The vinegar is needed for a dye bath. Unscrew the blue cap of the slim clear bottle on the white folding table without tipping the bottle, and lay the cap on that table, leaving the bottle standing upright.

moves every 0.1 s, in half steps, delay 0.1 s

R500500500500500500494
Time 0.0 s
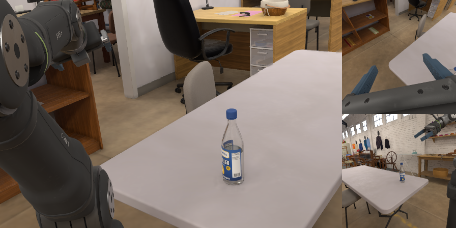C522 R443552478493550587594475522110

R505502506497502500500
R516504518492506499478
R531508535484510499500
R546514548479514498469
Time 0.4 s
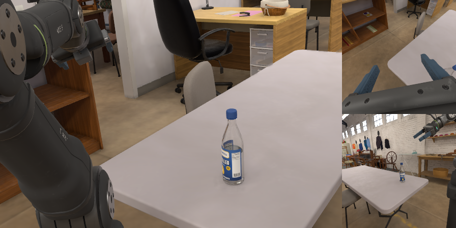C522 R447553482497555584595476520088

R561522559474518499500
R573528561473520500483
R579534559473520500500
R577534553476520501500
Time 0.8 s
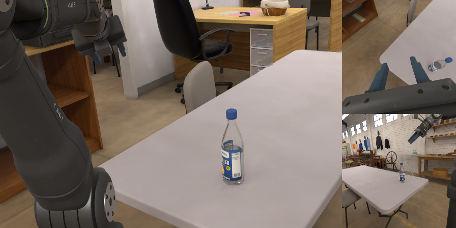C522 R461559494507570571597479511053

R550522530484512499500
R520508510
hold
hold
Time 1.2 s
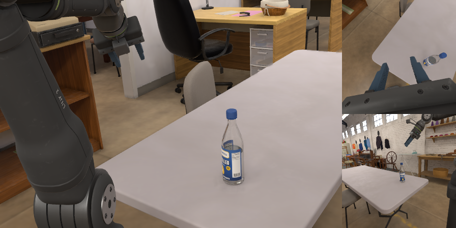C522 R468562498511575565598479508053

R497498500500500500460
R483502498498496501460
R464508495497490500460
R437514489496482498500
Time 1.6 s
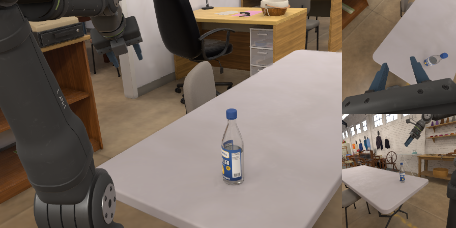C522 R464562498509576565597479511034

R418518487494474499477
R403522480492470499500
R398522476492470499500
R394520474492468499500
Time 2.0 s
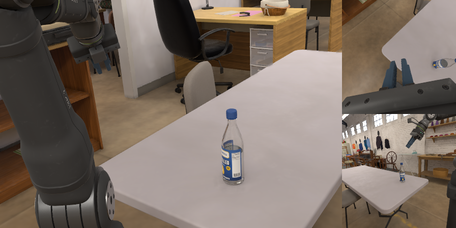C522 R445566494498579562593479530011

R391518474492466499500
R394516474493468500500
R399514475493470500500
R412512486493474500500
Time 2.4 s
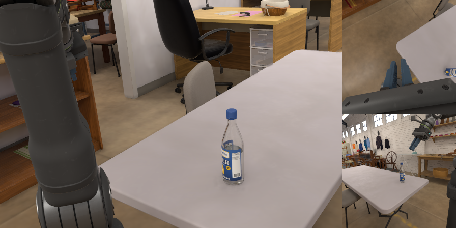C522 R423570489486582556583480552011

R423510497494478499500
R442510516496486501500
R465510533496494501500
R497510547494502499500
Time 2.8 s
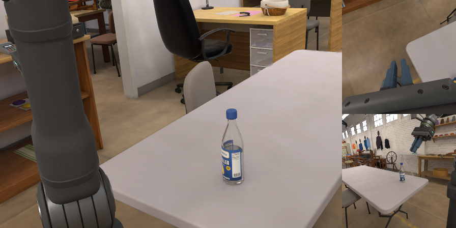C522 R410572492480584551577481561011

R527508552497510500500
R555504554497518500500
R575502551497522500500
R590504548497526500500
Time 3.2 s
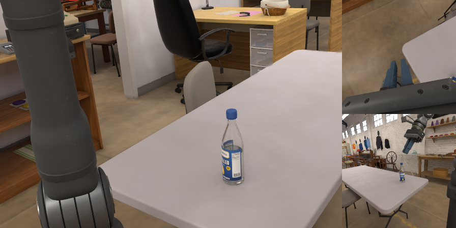C522 R420573503486585550583483552011

R595506544499526498500
R599508543499526498500
R603508541497526500500
R603510535497526500500
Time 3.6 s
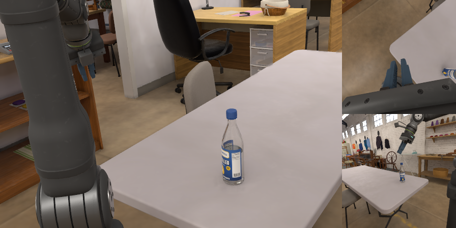C522 R441575512495586550592484536011

R602510534499526498500
R605510531496526498500
R606510528496524498500
R608512524494524499500
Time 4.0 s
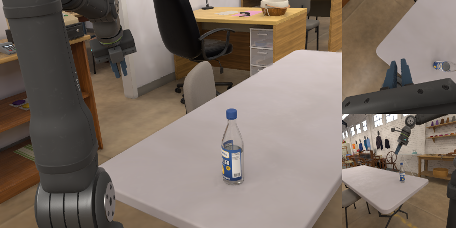C522 R460576518503588548596484522011

R607514520494524499500
R605516514493522500500
R605518507491522502500
R607522503487524502500
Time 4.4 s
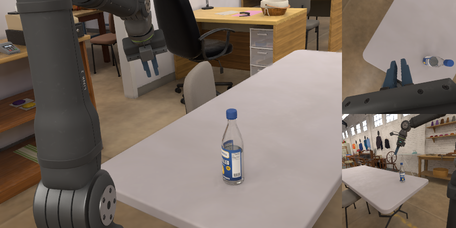C522 R485580522510590542599486505011

R604524495485522504500
R604528490484522505500
R602530484480522507500
R597532480477520510500
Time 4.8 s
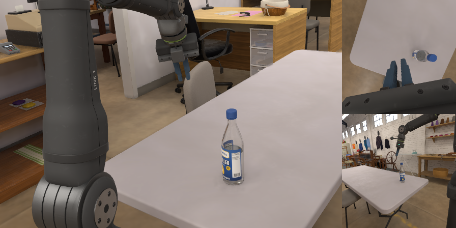C522 R507586520512595528599490490011

R598532474474520512500
R589530472471518514500
R577528470472516516500
R556522475477512512500
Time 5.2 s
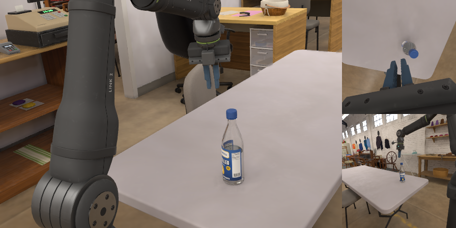C522 R526592514504600508598498478011

R537514483484508509500
R518508491491504504500
hold
hold
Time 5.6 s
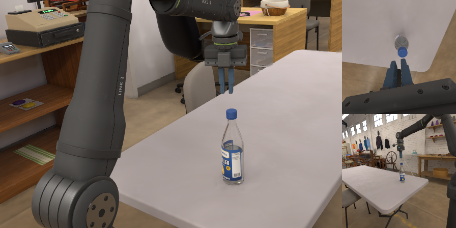C522 R531594511500600500597500475011

hold
R504512499
R510526497
R512538496
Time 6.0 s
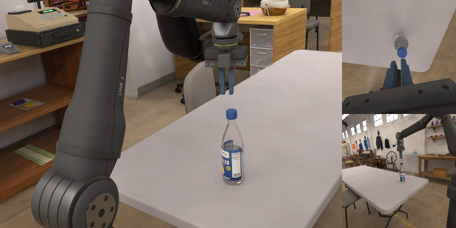C522 R532597511500600500597500475011

R510540497
R506540498
R504536499502502499500
R502526499
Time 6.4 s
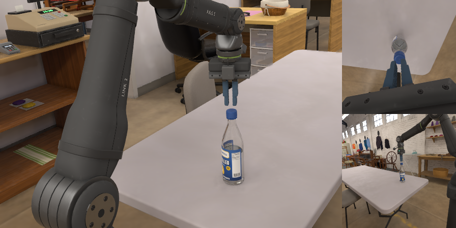C522 R534605511500600500597500474011

R500518500
R500514500
R500516500
R499520498
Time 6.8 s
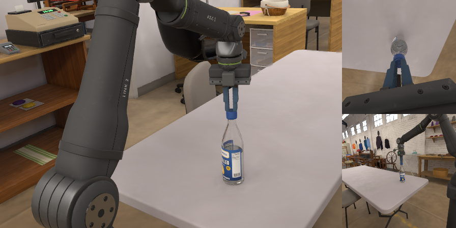C522 R534608511500600501597500474011

R499528498
R499530498
hold
hold
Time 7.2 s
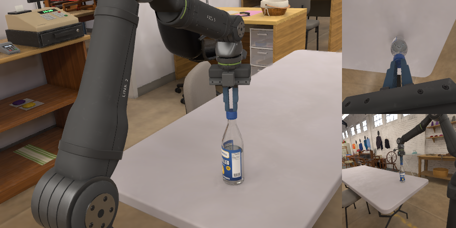C522 R534608511501600501597500474011

R499532498
R499536498
R498538497
R498540497498498501500
R498540497498496501500
R498542497498492501500
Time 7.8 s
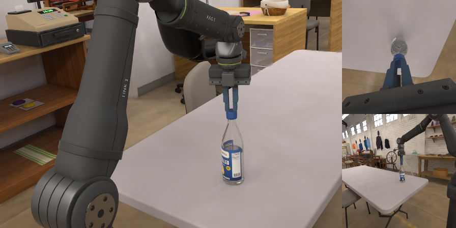C522 R534608511501600501597499475011

R498542497498486501500
R498542497498480501500
R498540497498472501500
R498540497497466502500
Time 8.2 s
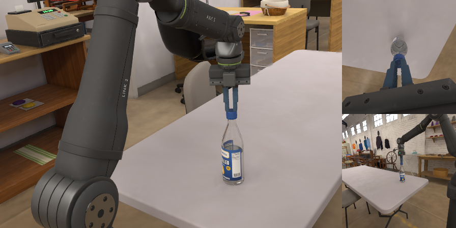C522 R534608511501600501599499487011

R499540498497460502500
R499540498498456501500
R498540497498452501500
R498538497498452501500
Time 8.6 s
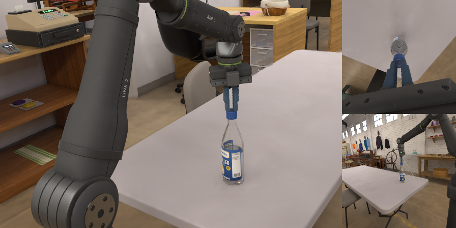C522 R534608511500600501599499516011

R499530498498462501500
R499520498498472501500
R500506500
R500494500500494500536
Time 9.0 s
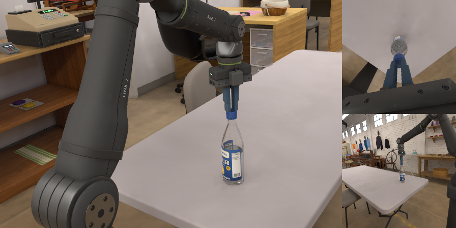C522 R534608510500600500593500535011

R500492500
hold
hold
hold
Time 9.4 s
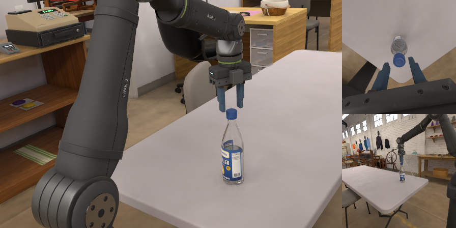C522 R534607510500600501593500536047

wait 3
R500512500
R500524500
R500524500
R500516500500500500460
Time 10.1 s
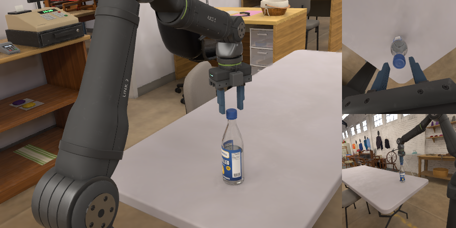C522 R534610510500600501593500536047

R500508500500500500460
R500504500500500500460
hold
R500500500500500500469
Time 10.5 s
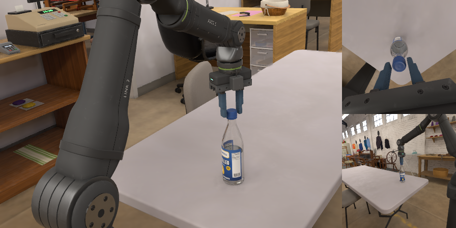C522 R534611511500600501593500536030

hold
R500502500500498500500
R499512498500490500500
R497520500500478500500
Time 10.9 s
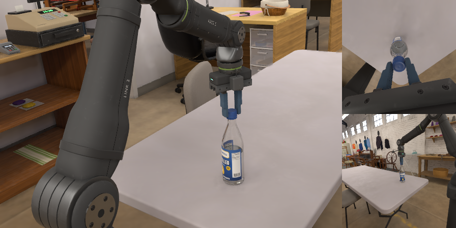C522 R534611511500600501592499539030

R497524500498458501500
R499526498498436501500
R499526498500414500500
R499524498500398500500
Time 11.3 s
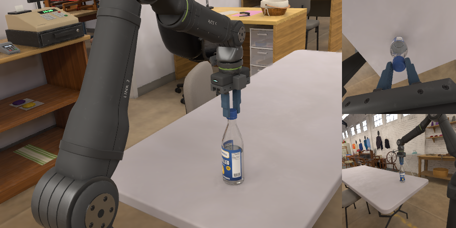C522 R534611511500600501567499574030

R499520498497392500500
R499516498499392498500
R499514498499388498500
R500514500499390498500
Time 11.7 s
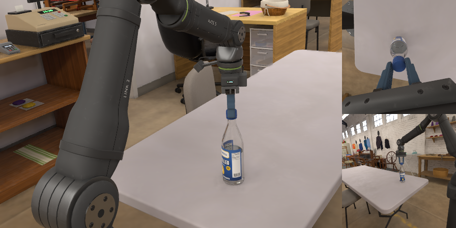C522 R534611510500600501495499600030

R500514500499388498500
R500514500500388500500
R499514498500390500500
R500514500500388500500
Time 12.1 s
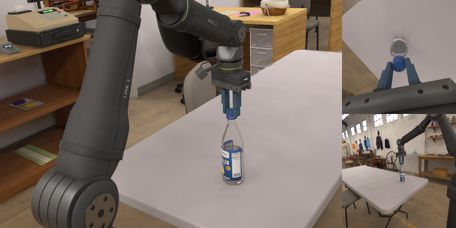C522 R534611510500600500425500566030

R498514501500388500500
R498514501500390500500
R497514500500390500500
R499514498500390500500
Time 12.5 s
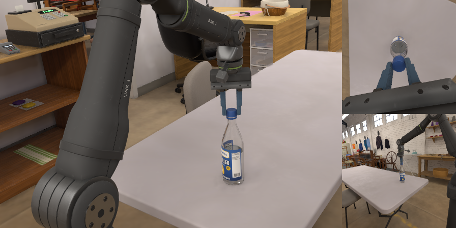C522 R534611510500600500400500491030

R498514501500390500500
R498514501500390500500
R497514500500386500500
R499514498500388500500
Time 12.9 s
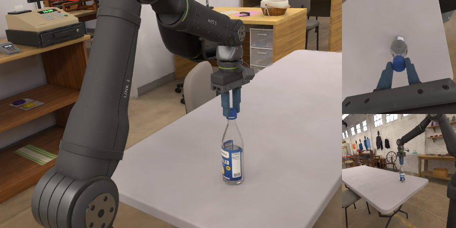C522 R534611510500600500437500422030

R500514500500388500500
R500514500500392500500
R498510501500410500500
R500506500500434500500
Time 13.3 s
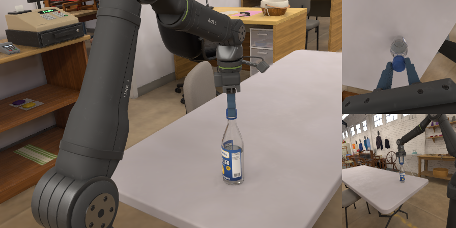C522 R534610511500600500506500400030

R500498500500462500500
R500488500
R500470500
R500462500
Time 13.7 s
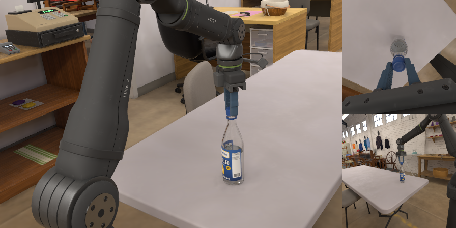C522 R534608511500600500523500403030

R500474500
R500490500
hold
hold
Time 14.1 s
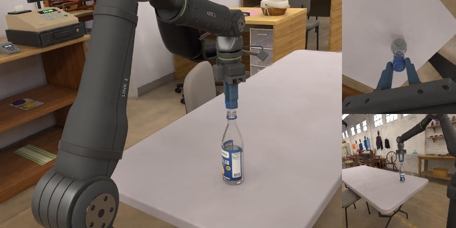C522 R534604511500600500523500403030

R485498496500504500500
R467494492500510500500
R445490486500518500500
R427490482500524500500
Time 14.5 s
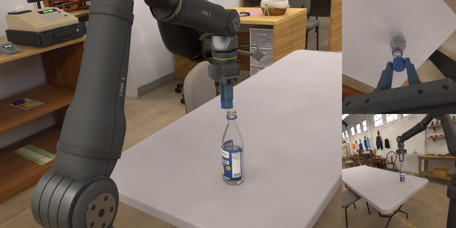C522 R527603509500600500515500401030

R410494477500528500500
R398502474500530500500
R402524476501532502500
R412548478501534502500
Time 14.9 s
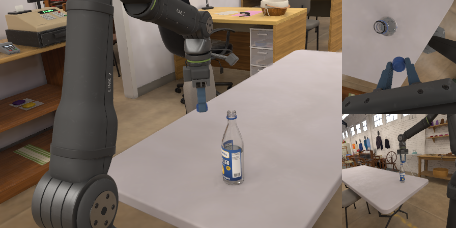C522 R507604504501600501494501400030

R436574485498538501500
R460592490498540501500
R481606494501538502500
R492606499501532502500
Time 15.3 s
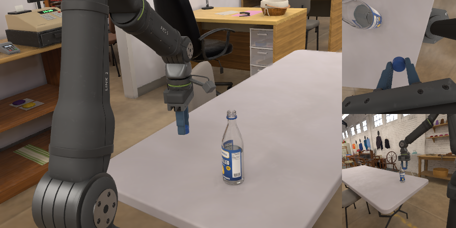C522 R498623501500600500466500406030

R497610500500520500500
R500610500
R501608502
R501606502
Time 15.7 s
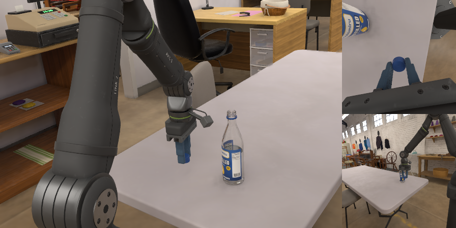C522 R497646502500600500458500409030

R500594500
R499580498
R499554498
R500536500
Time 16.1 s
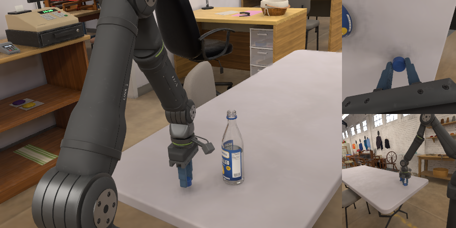C522 R497663502500600500458500409030

R501522502
R501514502
hold
hold
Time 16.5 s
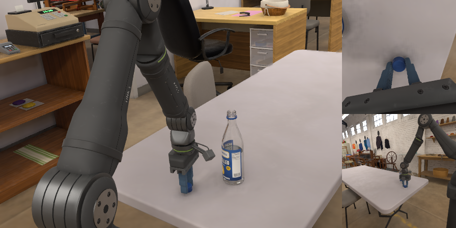C522 R497666502500600500458500409030

R502504499500502500518
hold
hold
R499504498
hold
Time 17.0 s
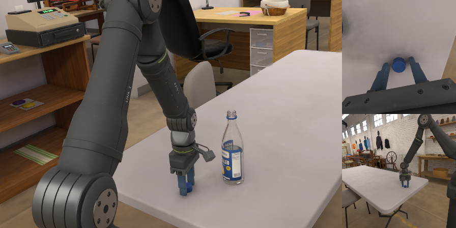C522 R497666502500600500457500410048

hold
R500490500500500500505
R500476500
R500456500503500498512
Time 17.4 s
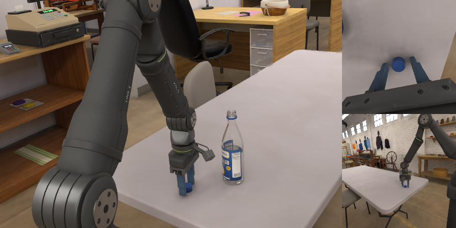C522 R497664502500600500457500409053

R497436500509498496500
R494426499518498491511
R490430497526498488500
R484434495530498487510
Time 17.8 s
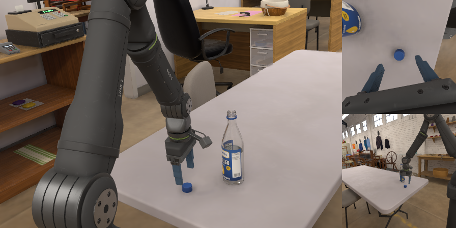C522 R496650501506599512459514410076

R478434491533496488500
R476438488533494488510
R475440486532494486500
R474442485524496489509
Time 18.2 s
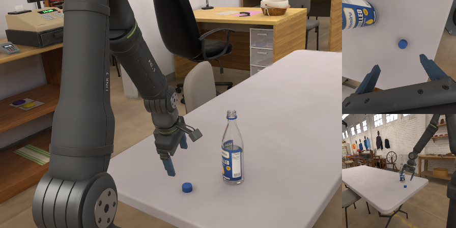C522 R491637499514592536465539415096

R472444483512496496500
R475454484503496500505
R482468489500496500500
R490480493
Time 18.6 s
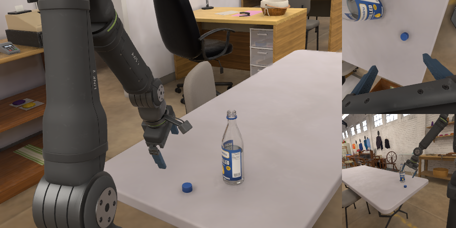C522 R487627496515590542467544416110

hold
hold
hold
hold
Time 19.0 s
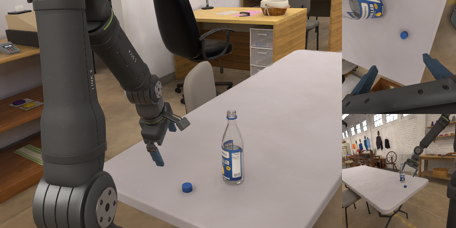C522 R486626495515590542468544416110

hold
hold
hold
hold
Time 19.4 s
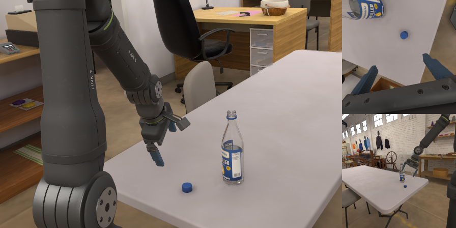C522 R486626495515590542468544416110

hold
